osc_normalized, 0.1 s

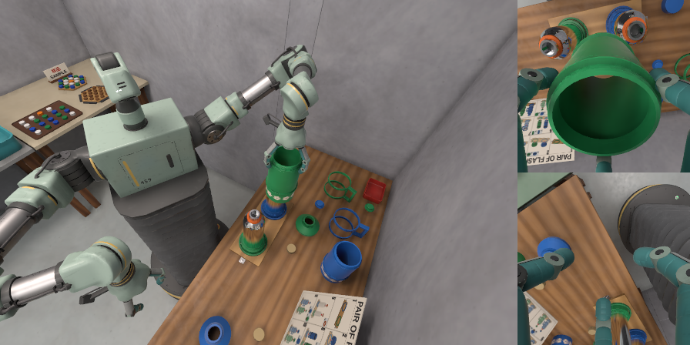R 399 -148 296, 0 0 -100, -88 48 0, 68, tips 0 -42 147, 36 21 147, -36 21 147. L 304 373 466, 0 0 -100, -76 65 0, 98, tips 0 57 147, 49 -28 147, -50 -28 147. Base. Camera 684 21 1025, -53 35 -78, 51 86 4

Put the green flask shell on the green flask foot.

[0.001, -0.002, -0.001, 0.000, 0.000, 0.000, 0.05, 0.000, 0.000, 0.000, 0.000, 0.000, 0.000, 0.000, 0.000, 0.000, 0.020, -0.096, 0.006, 0.000, -0.005, -0.102, -0.17, 0.000, 0.000, 0.000, 0.000, 0.000, 0.000, 0.000, 0.000, 0.000, 0.000, 0.000, 0.000]
